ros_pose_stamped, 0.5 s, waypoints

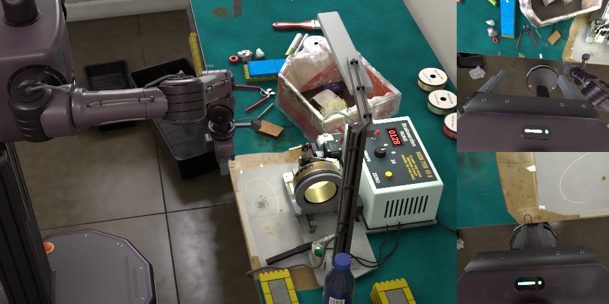R 485 -38 8, 0 0 -100, -1 -100 0, 21. L 558 200 374, 0 0 -100, 0 -100 0, 110. Camera 291 -1465 1454, 10 71 -70, 99 -16 -2
right_pose: {position: {x: 0.4845, y: -0.0380, z: 0.0078}, orientation: {x: 1.000, y: -0.003, z: -0.001, w: 0.001}}
right_gripper: {position: 0.0211}
left_pose: {position: {x: 0.5576, y: 0.2000, z: 0.3740}, orientation: {x: -1.000, y: 0.000, z: 0.001, w: 0.000}}
left_gripper: {position: 0.1100}

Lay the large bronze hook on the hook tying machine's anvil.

right_pose: {position: {x: 0.4845, y: -0.0376, z: 0.0075}, orientation: {x: 1.000, y: 0.005, z: 0.000, w: 0.000}}
right_gripper: {position: 0.0181}
left_pose: {position: {x: 0.5577, y: 0.1998, z: 0.3732}, orientation: {x: -1.000, y: 0.000, z: 0.001, w: 0.000}}
